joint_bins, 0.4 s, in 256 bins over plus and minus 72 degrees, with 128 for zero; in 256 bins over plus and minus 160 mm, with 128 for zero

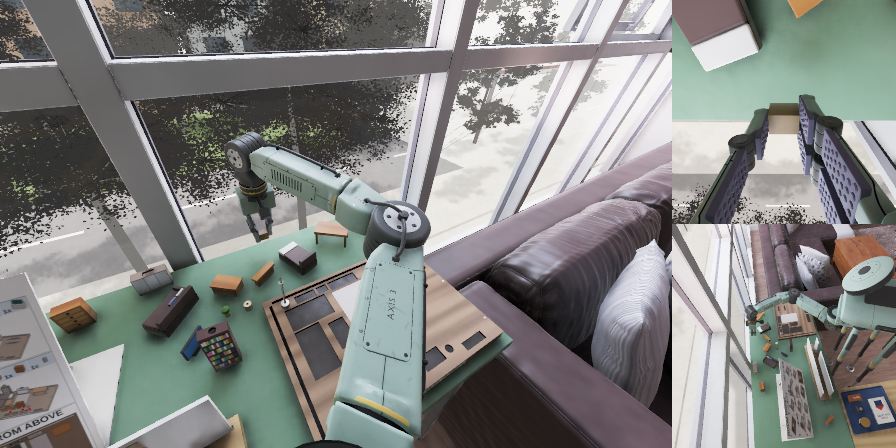R joints 26 97 -81 81 92 -93 31, 819 163 79, 13 6 -99, -42 91 0, 25. Torso joints 568. Base. Head -4 37. Camera 243 -6 531, 79 -6 -60, -7 -100 0

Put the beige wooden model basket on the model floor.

155 128 137 162 134 123 135 32 128 128 128 128 128 128
